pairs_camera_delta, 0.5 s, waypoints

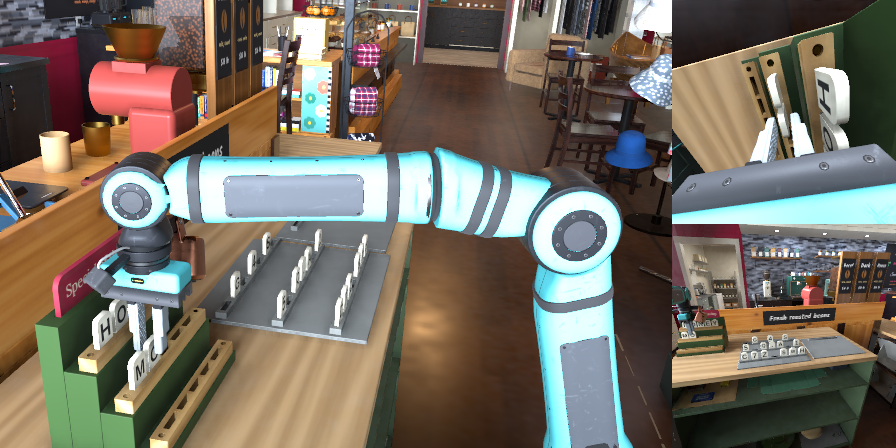R -260 164 898, -5 93 37, -98 -12 16, 20. Base. Camera 624, 5 -93 -36

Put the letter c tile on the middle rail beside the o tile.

position x=+10 y=-27 z=+0 rotation rx=+0.0 ry=+0.0 rz=+0.0 | base forward=+0 left=+0 turn_left=+0.0
